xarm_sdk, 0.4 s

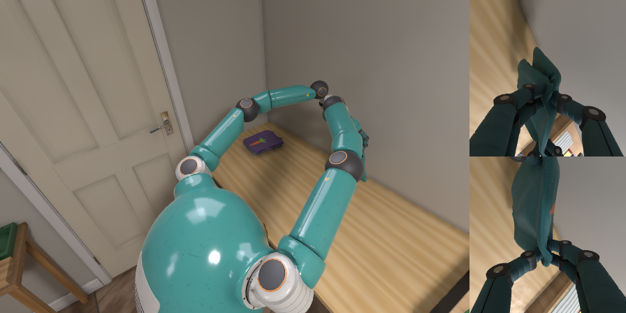R 691 28 1052, 49 -22 -84, 75 -39 54, 2, tips 0 -13 144, 12 6 146, -12 6 146. L 751 141 1051, 42 -32 -85, 75 -40 53, 0, tips 0 9 144, 12 -7 146, -12 -6 147. Base. Camera -89 -434 1654, 36 72 -59, 84 -52 -12
right.set_servo_cartesian([690.7, 27.7, 1051.8, 147.6, -1.5, 63.2])
right.set_gripper_position(11)
right.move_thumb(0.0, -13.0, 144.2)
right.move_index(11.5, 5.9, 146.3)
right.move_middle(-11.5, 5.5, 146.3)
left.set_servo_cartesian([750.6, 141.3, 1051.1, 148.2, 3.8, 59.3])
left.set_gripper_position(0)
left.move_thumb(0.0, 8.9, 143.8)
left.move_index(11.5, -7.4, 145.5)
left.move_middle(-11.5, -6.3, 147.4)
base.move(0.0, 0.0, 0.0)

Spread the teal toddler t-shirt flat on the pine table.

right.set_servo_cartesian([690.1, 29.0, 1052.2, 147.5, -1.4, 63.1])
right.set_gripper_position(0)
right.move_thumb(0.0, 14.6, 128.4)
right.move_index(11.5, -16.4, 133.9)
right.move_middle(-11.5, -17.2, 133.7)
left.set_servo_cartesian([750.5, 142.5, 1051.6, 148.0, 3.9, 59.2])
left.move_thumb(0.0, -17.3, 127.3)
left.move_index(11.5, 12.6, 134.8)
left.move_middle(-11.5, 19.1, 133.7)
base.move(0.0, 0.5, 0.1)
